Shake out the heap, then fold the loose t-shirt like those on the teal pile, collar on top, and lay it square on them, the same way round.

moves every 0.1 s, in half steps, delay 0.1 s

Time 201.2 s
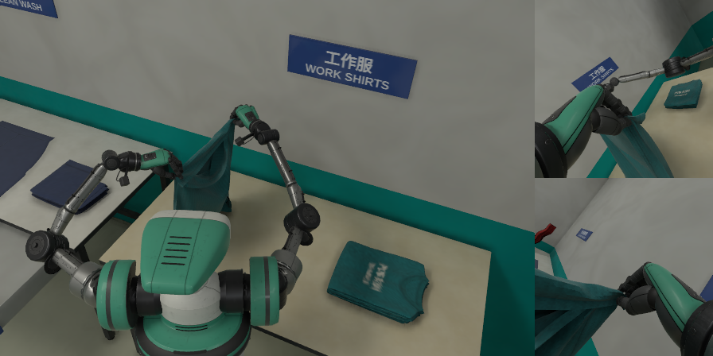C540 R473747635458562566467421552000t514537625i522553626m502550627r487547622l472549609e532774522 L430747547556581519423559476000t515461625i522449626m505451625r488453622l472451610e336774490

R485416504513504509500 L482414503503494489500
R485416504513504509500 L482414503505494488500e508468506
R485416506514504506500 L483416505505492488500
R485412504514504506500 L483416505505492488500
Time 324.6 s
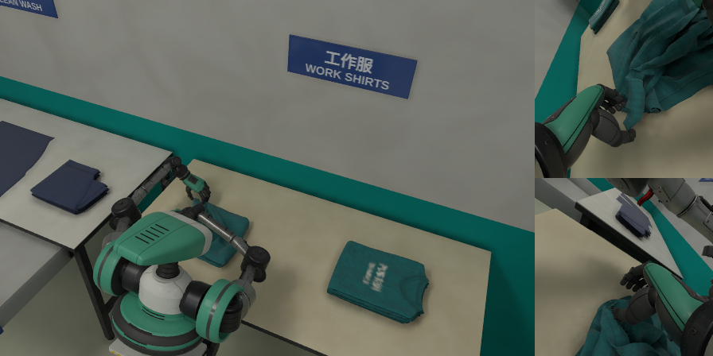C540 R403873602485599507418483555047t515515624i521578625m504578625r487578621l472580609e495841533 L426873650505599511408500540047t515485624i521423625m504422626r488422622l472420609e365831585

R492468502e500456508 L490468503
R492470502e498456507 L491470505
R494468502e497456505 L493468504
R510462491498502499500e512460499 L501462496500496500500
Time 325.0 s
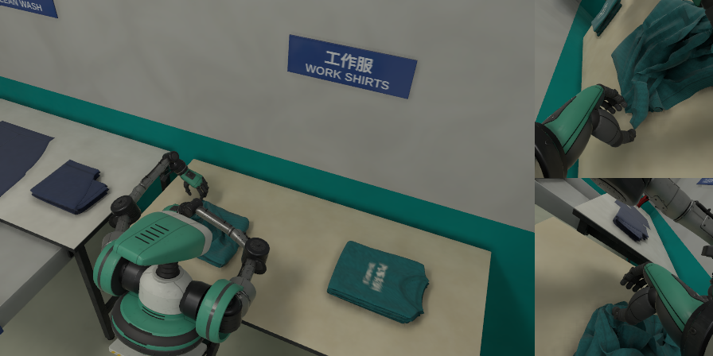C540 R401867603485599508418483555047t515516624i521578625m504578625r487578621l472580609e494831534 L424867651505599511408501540047t515485624i521423625m504422626r488422622l472420609e365828585

R526456482497504497500 L511456489499492498500
R535452478496504495500 L517452485501492498500
R537452475496504495500 L519452485501492498500e481482497
R537452475496504495500 L515452486499490498500
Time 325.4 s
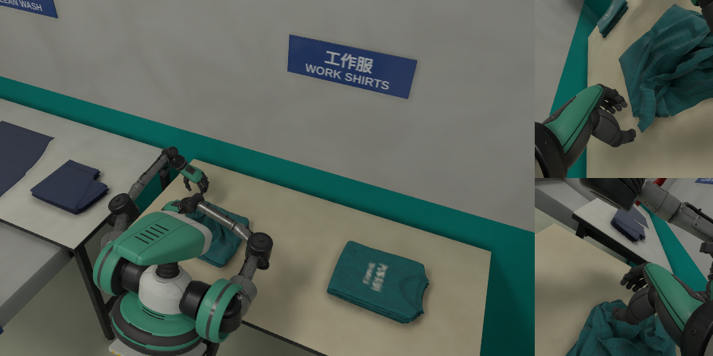C540 R406858600487599506419485557047t515516624i521578625m504578625r487578621l472580609e499824533 L426858650506599511407501536047t515485624i521423625m504422626r488422622l472420609e362825585

R537452475496504495500 L515452486500490500500
R535452476496504495500 L517452485501490498500
R533456478496504495500 L515456486501492498500
R521472486 L508472490
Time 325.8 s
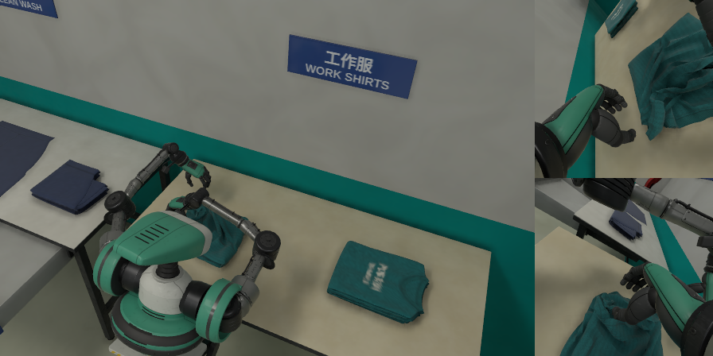C540 R413848595490599505421489560047t515516624i521578625m504578625r487578621l472580609e505818530 L429848647506599512404502529047t515485624i521423625m504422626r488422622l472420609e360821585

L503490495500498500500
R500500500499500498500
L501500502
hold
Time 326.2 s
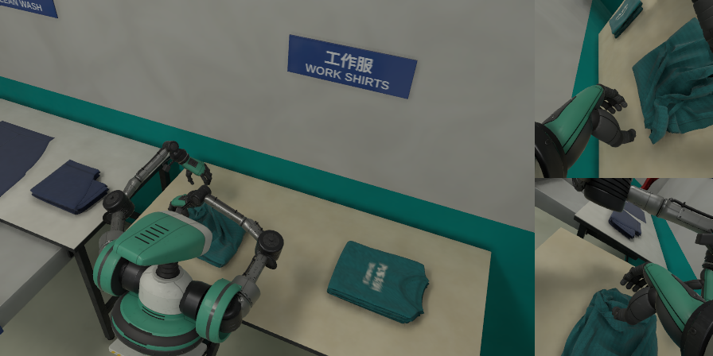C540 R416844593492600504421491561047t515516624i521578625m504578625r487578621l472580609e507816529 L430844645506599513404502527047t515485624i521423625m504422626r488422622l472420609e359821585

R500498500
R500500500t500497500i500503500m500503500r500503500l500503500 L501500496t500502500i500497500m500497500r500497500l500497500
R503508503499496498500t500491500i500509500m500508500r500509500l500508500 L505508488498504501500t500508500i500491500m500492500r500492500l500492500
R507518509499492496500t500486500i500514500m500513500r500513500l501509500 L511518480495506504500t500513500i500486500m500487500r500487500l500488498
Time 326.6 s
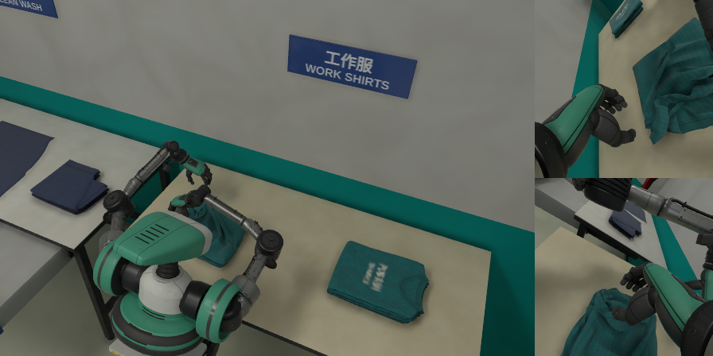C540 R416844593492600504421492561048t515516624i521578625m504578625r487579621l472581609e506816529 L431844645506599513404502527048t515485624i521422625m504422626r488421622l472419609e359821585

R507522511497492497500t500484500i500516500m500516500r500515500l501510498 L516524475495508504500t500511500l500491498
R507522511497492497500r500511500l501507498 L515524473495508504500
R505522509499490496500l500506497e493504504 L513522473495508504500
R505524509499490496500 L515522473495508504500
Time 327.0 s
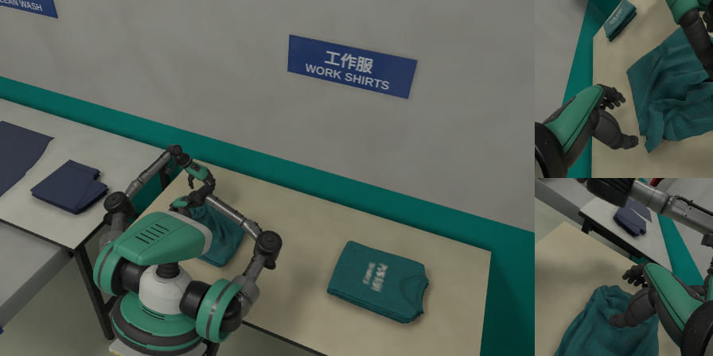C540 R418849595495600502418495556082t515499624i521596625m504595625r487596622l473592608e505819530 L433849640504599509405501532074t515497624i521409625m504409626r488408622l472407608e359823585

R507522511499490496500 L515522473494506502500
R509524510499490496500 L515522473496506501500
R507522511498490494500 L513522473497508503500
R505524509498492494500 L514524475495508504500
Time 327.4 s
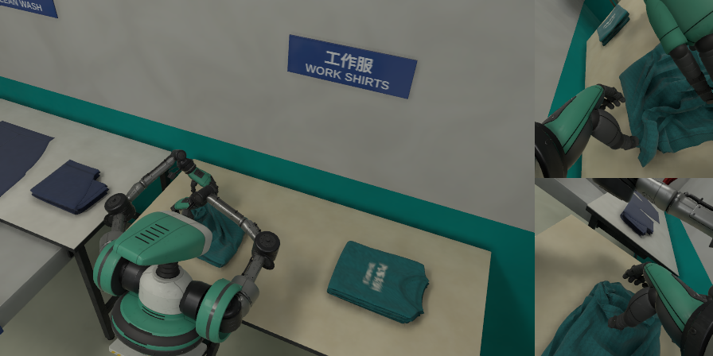C540 R419854597498600500413498550085t515497624i521597625m504597625r487598622l473594607e504821531 L436854635503600506407501537075t515498624i521408625m504409626r488408622l472407607e359825585

R504532505 L510532483e500508500
R502540501 L504542491e491512498
R501544502 L501546496e491516498
R500546500 L501546498
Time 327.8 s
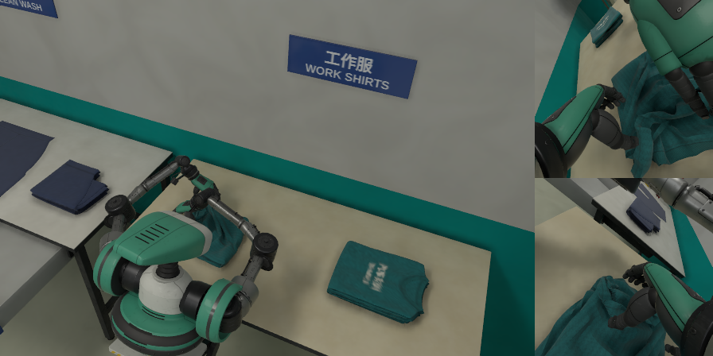C540 R420861598500600500412500547085t515497624i521597625m504597625r487598622l473594607e502824532 L438861631501600503408500540075t515498624i521408625m504409626r488408622l472407607e359827585

R499536498 L499538498
R499528498 L498530499
R499524498 L500524500
R500522500 L500524500
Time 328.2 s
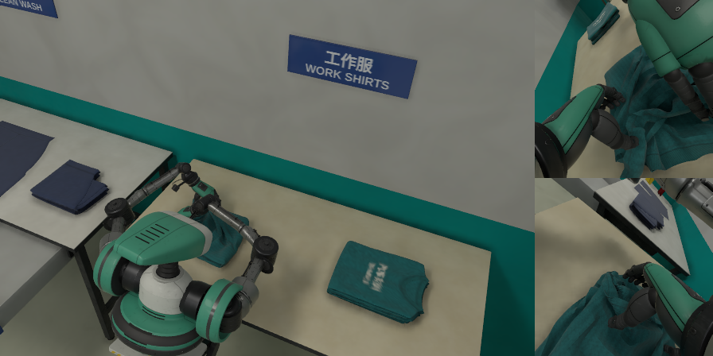C540 R420869598500600500412500547085t515497624i521597625m504597625r487598622l473594607e503828532 L438869631502600503408500540075t515498624i521408625m504409626r488408622l472407607e358831584

R500522500 L500524500
R500522500 L499522498
R500514500 L499516498
hold
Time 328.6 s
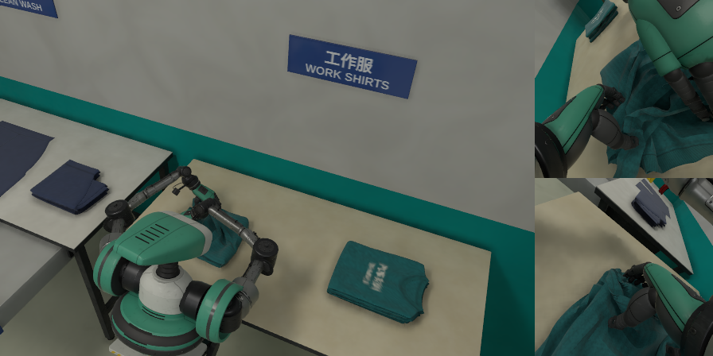C540 R420874598500600500412500547085t515497624i521597625m504597625r487598622l473594607e503830531 L438874630502600503408500540075t515498624i521408625m504409626r488408622l472407607e358833584

hold
Lm500499500
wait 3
Li501501500
Rt500502500i500499500m500499500r500499500l499498501 Lt500498500i501502500m500501499r500501500l500503501
R499500498t500506500i500495500m500495500r500495500l499494502 L500498500t500494500i500506500m500505500r500505500l500510502
R500502500 Lm500505500
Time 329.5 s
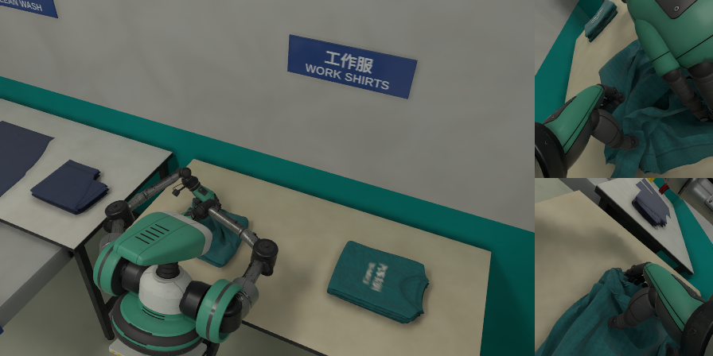C540 R420875598500600500412500547083t515498624i521596625m504596625r487597622l473593608e503831531 L438875630502600503408500540074t515497624i521409625m504409625r488409622l472409608e358834584

R500502500t500505500i500495500m500495500r500495500l500495501 L500498500t500495500i500506500m500505500r500505500l500507501
Rt500505500i500495500m500495500r500495500l500495500 Lt500495500i500506500m500505500r500505500l500505500
Rt500505500i500495500m500495500r500495500 Lt500495500i500506500m500505500r500505500
Rt500505500i500495500m500495500r500495500l500496500 Lt500495500i500506500m500505500r500505500l500504500
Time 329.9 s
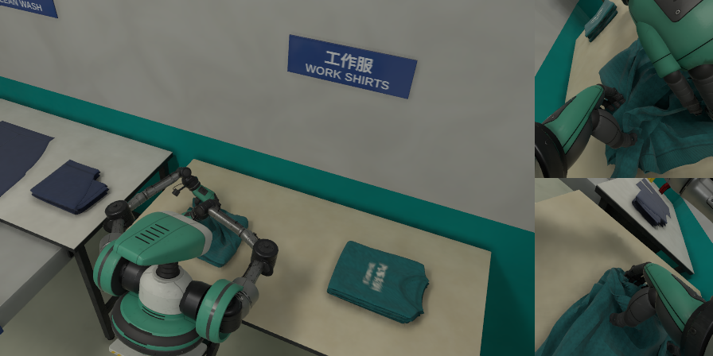C540 R420875598500600500412500547069t515505624i521589625m504590625r487590622l473584609e503831531 L438875630502600503408500540061t515491624i521416625m504415625r488416622l472419609e358833584

Rt500505500i500495500m500495500r500495500l500496500 Lt500496500i500505500m500505500r500505500l500504500
R500500500t500505500i500495500m500495500r500495500l500496500 Lt500496500i500505500m500505500r500505500l500504500
Rt500505500i500495500m500495500r500495500l500496500 Lt500496500i500505500m500505500r500505500l500504500
Rt500504500i500495500m500495500r500495500l500496500 Lt500496500i500505500m500505500r500505500l500504500
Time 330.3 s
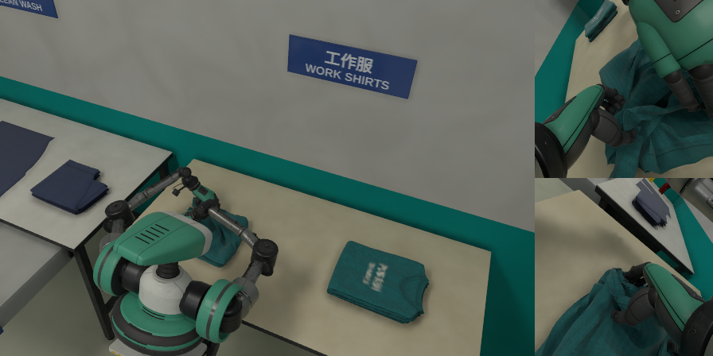C540 R420875598500600500412500547057t515511624i521583625m504584625r487584622l473580609e503831531 L438875630502600503408500540050t515486624i521421625m504421625r488422622l472424609e358833584

Rt500504500i500495500m500495500r500495500l500496500 Lt500496500i500505500m500505500r500505500l500505500
Rt500504500i500495500m500495500r500495500l500496500 Lt500496500i500505500m500505500r500505500l500505500
Rt500504500i500495500m500495500r500495500l500496500 Lt500496500i500505500m500505500r500505500l500505500
Rt500504500i500495500m500495500r500495500l500496500 Lt500496500i500505500m500505500r500505500l500505500
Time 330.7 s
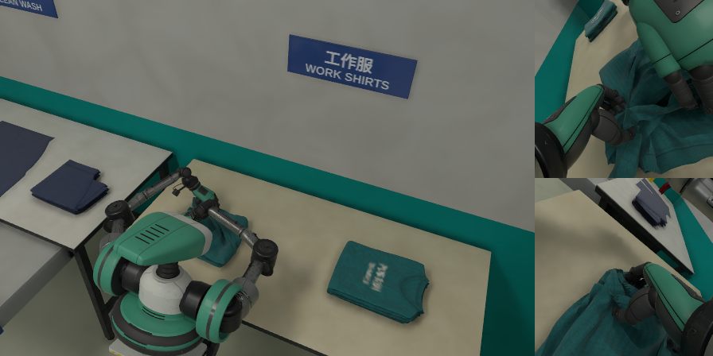C540 R420875598500600500412500547047t515516624i521578625m504577625r487577622l473575609e503831531 L438875630502600503408500540040t515482624i521427625m504427625r488428622l472430609e358833584

Rt500504500i500495500m500495500r500495500l500495500 Lt500496500i500505500m500505500r500505500l500506500
Rt500504500i500495500m500495500r500495500l500495500 Lt500495500i500505500m500505500r500505500l500506500
Rt500504500i500495500m500495500r500495500l500495500 Lt500495500i500505500m500505500r500505500l500506500
Rt500504500i500495500m500495500r500495500l500495500 Lt500495500i500506500m500505500r500505500l500506500
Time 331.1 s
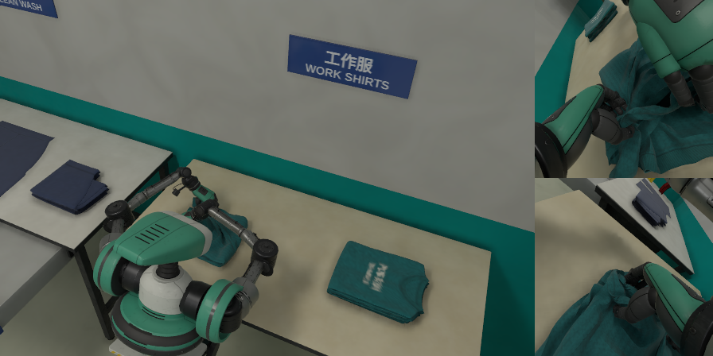C540 R420875598500600500412500547036t515520624i521572625m504571625r488571622l473569609e503831531 L438875630502600503408500540030t515477624i521432626m504433625r488434622l472437609e358833584

Rt500504500i500495500m500495500r500495500l500495500 Lt500495500i500506500m500505500r500505500l500506500
Rt500505500i500495500m500495500r500495500l500495500 Lt500495500i500506500m500505500r500505500l500506500
Rt500505500i500494500m500495500r500495500l500495500 Lt500494500i500507500m500505500r500506500l501506500
Rt500505500i500494500m500495500r500495500l500494500 Lt500494500i500507500m500505500r500506500l501506500
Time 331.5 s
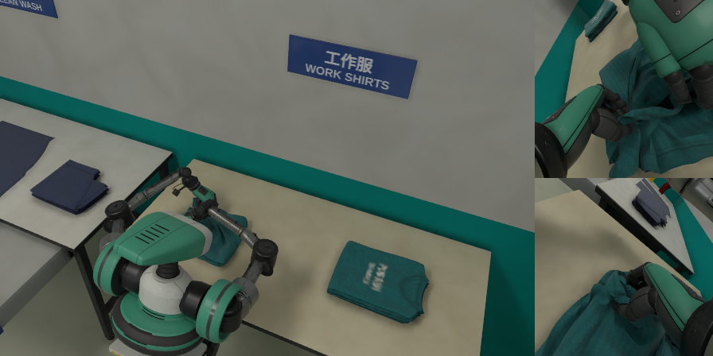C540 R420875598500600500412500547025t515525624i521566626m504565626r488565622l472562609e503831531 L438875630502600503408500540019t515472625i521438626m504439625r488440622l472445610e358833584

Rt500505500i500494500m500494500r500495500l500494500 Lt500494500i500507500m500505500r500506500l500505500
Rt500505500i500494500m500494500r500495500l500494500 Lt500494500i500508499m500506500r500506499
Rt500505500i500493500m500494500r500495500l500494500 Lt500493500i500509499m500506500r500506499
Rt500506500i500493500m500494500r500495500l500494500 Lt500492499i500509498m500506499r500506499
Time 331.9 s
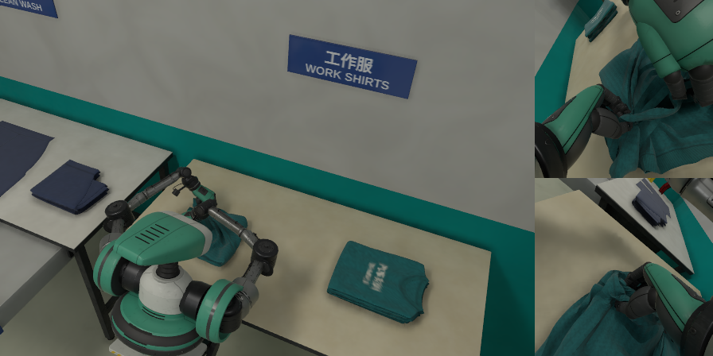C540 R420875598500600500412500547013t515530625i521559626m504558626r488558622l472555610e503831531 L438875630502600503408500540008t515467625i521445627m504445626r487447622l472450610e358833584

Rt500506499i500492499m500494499r500495500l500495500 Li499508498m500506499r500505500
Rt500507499i500491498m500494499r500494500 Lt500495498i499504498m500507499
Rt500508500i500491498m500494500r500494500 Lt501482495i498510497m500504498
Rt500503500i500496499m500494500r500494500 Lt504465486i498518492m501508495
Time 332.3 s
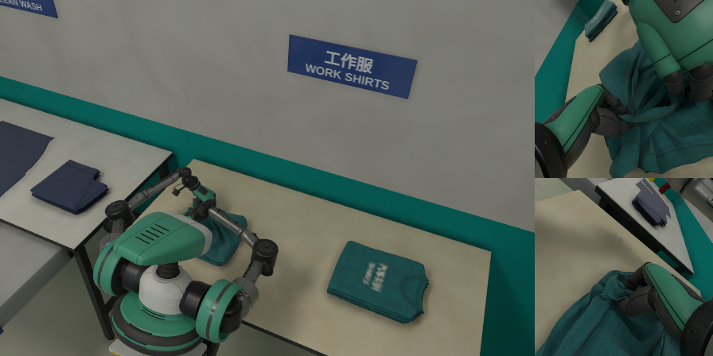C540 R420875598500600500412500547006t515532625i522554626m504553626r487552622l472549610e503831531 L438874630502600503408500540005t514469626i521448626m504450627r487452622l472451610e358833584

Rt501516496i499490497m501495498 Lt507452475i498524488m501511493
Rt504534486i497481492m501490494 Lt507452473i497527486m501512492
Rt506547476i496473487m501486492
Rt507547473i495472485m501485491
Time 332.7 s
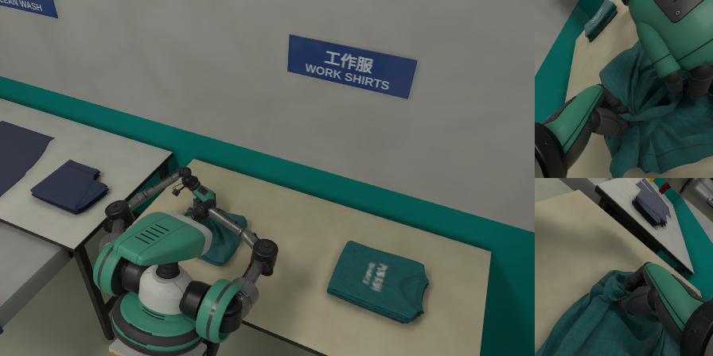C540 R420875598500600500412500547003t515534626i523552626m504552627r487547622l472549610e503831531 L438875630502600503408500540002t515465625i521448626m504448626r487451622l472451610e358833584

Ri495473486m501484491 Lm501513493
Lm501514493
Rt506546474
L500498500t507453473
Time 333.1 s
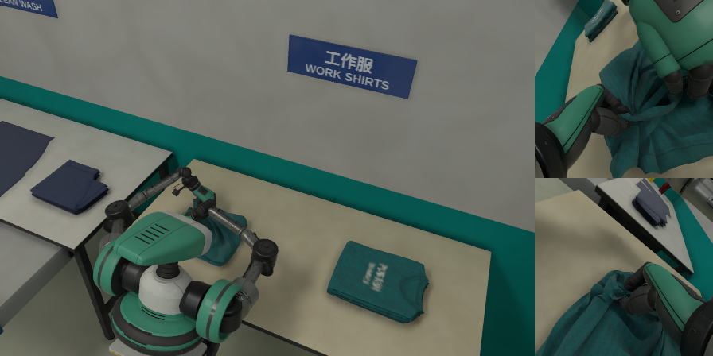C540 R420875598500600500412500547002t514535625i521552626m503552627r487547622l472549610e503831531 L438875630502600503408500540002t515465625i522448626m502448626r487451622l472451610e358833584

R501490498t507547474m502483491e504488499 L502490499
R503476495 L504478501
R505466495i496472485 L506468500
R505466495m502482490 L506466498
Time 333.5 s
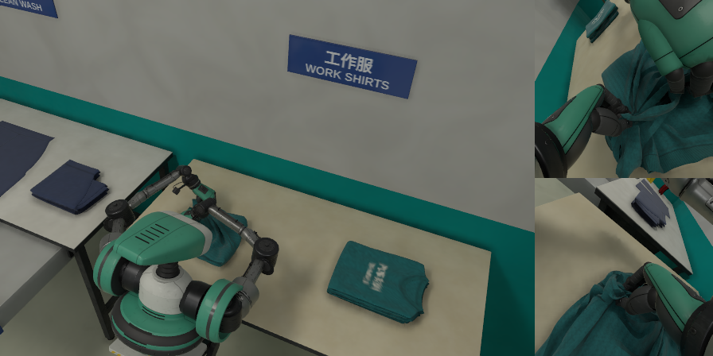C540 R421872598500600500412500547002t514535625i521552626m504553628r487547622l472549610e503829531 L439872631502600503408500540002t515465625i522448626m502448626r487452622l472451610e358833584

R508462492 L510464497
R512458484500502500500 L518460497502500499500
R518456481 L524456498504498499500
R519456480500502500500 L524454496504498499500e512476505
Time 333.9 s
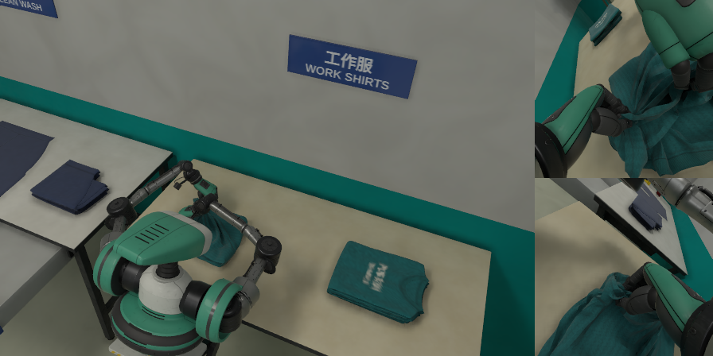C540 R423864596500600500412500548002t514535625i522552626m502552627r487547622l472549610e506826530 L442864630502600504408500540002t515465625i522448626m502448626r487452622l472451610e360830585

R518456481500504500500 L522456496e513476503
R516458481 L520456499503498497500e513482503
R511470489 L514470498e509488502
R505488495 L506488498
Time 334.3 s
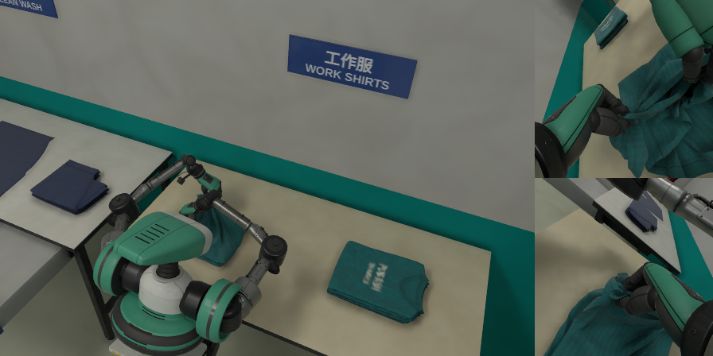C540 R426855592500600501413500549002t514535625i522552626m502552627r487547622l472549610e510822528 L446855630503600506408501538002t515465625i522448626m502448626r487452622l472451610e363826585

hold
hold
hold
hold
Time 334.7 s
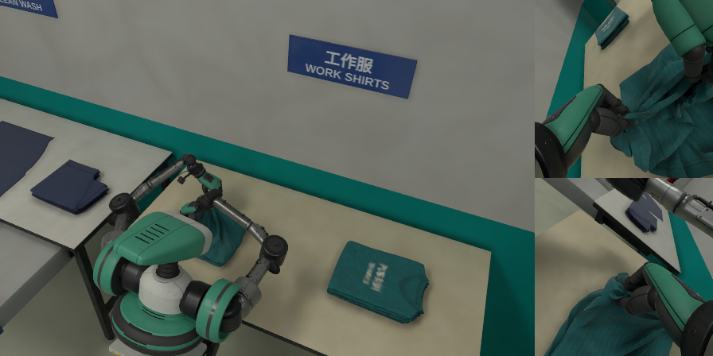C540 R427854592500600500413500549002t514535625i522552626m502552627r487547622l472549610e511821527 L447854630503600506408501538002t515465625i522448626m502448626r487452622l472451610e364825585

hold
hold
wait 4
R481518507 L489512505
R465538516 L478524512
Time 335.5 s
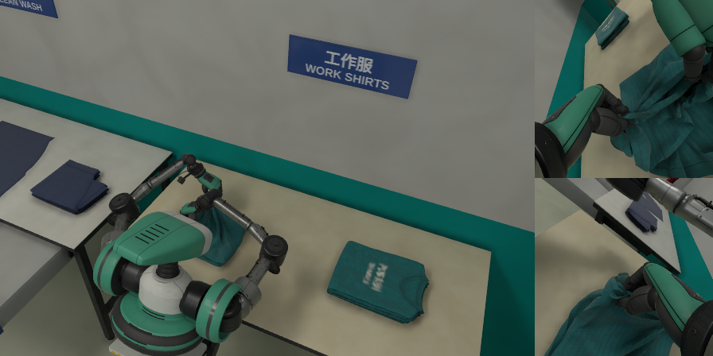C540 R427854592500600500413500549002t514535625i522552626m502552627r487547622l472549610e511821527 L447854630503600506408501538002t515465625i522448626m502448626r487452622l472451610e363825585

R456548522e462512521 L474530518
R458546522 L476528517
R471546514 L482524509
R485546506 L488520503
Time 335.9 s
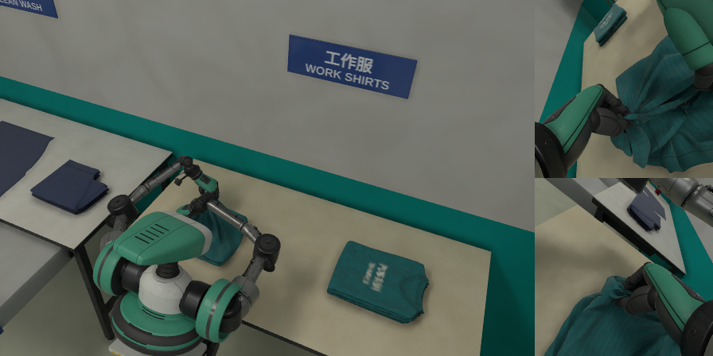C540 R419863596500600500413500549002t514535625i522552626m502552627r487547622l472549610e504824531 L442860633504600506408501538002t515465625i522448626m502448626r487452622l472451610e361827585

R493546504 L493516504
R492544502 L493516504
R494528502 L494512502
hold
